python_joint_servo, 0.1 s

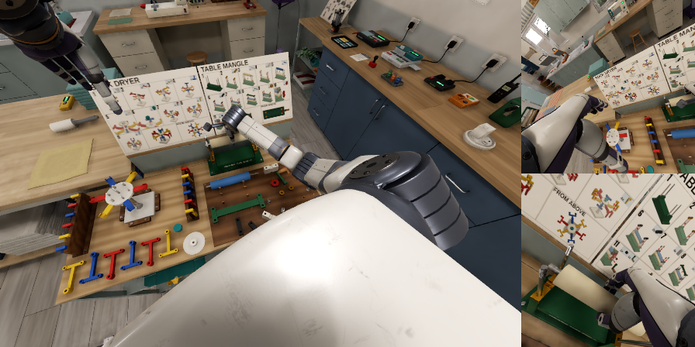R joints 30 24 -21 81 10 -72 37, 652 -306 175, 0 0 -100, 94 -35 0, 36, tips 15 20 124, 24 71 125, 6 72 125, -10 42 56, -22 41 51. L joints 105 18 -78 94 69 -96 73, 563 -6 568, 0 0 -100, -100 0 0, 96, tips 15 12 123, 21 -106 124, 4 -106 125, -13 -107 122, -28 -104 102. Torso joints 911. Base. Head -39 57. Camera 105 -44 783, 42 -34 -84, -63 -78 0
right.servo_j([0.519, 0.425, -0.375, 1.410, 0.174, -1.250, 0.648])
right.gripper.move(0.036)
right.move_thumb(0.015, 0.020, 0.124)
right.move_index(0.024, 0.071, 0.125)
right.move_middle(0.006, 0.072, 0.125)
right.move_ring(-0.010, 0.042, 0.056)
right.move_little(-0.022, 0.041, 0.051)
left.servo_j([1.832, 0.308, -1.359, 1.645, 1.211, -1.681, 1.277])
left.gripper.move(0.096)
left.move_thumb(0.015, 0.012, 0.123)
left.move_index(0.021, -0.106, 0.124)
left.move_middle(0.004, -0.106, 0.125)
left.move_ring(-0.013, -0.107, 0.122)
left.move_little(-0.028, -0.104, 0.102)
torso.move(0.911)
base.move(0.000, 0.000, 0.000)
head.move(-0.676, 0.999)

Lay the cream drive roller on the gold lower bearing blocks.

right.servo_j([0.490, 0.405, -0.384, 1.341, 0.141, -1.155, 0.664])
right.gripper.move(0.022)
right.move_thumb(0.017, 0.041, 0.119)
right.move_index(0.022, 0.061, 0.123)
right.move_middle(0.006, 0.062, 0.122)
right.move_ring(-0.010, 0.043, 0.056)
right.move_little(-0.021, 0.041, 0.051)
left.servo_j([1.832, 0.310, -1.358, 1.648, 1.211, -1.681, 1.279])
head.move(-0.678, 0.998)
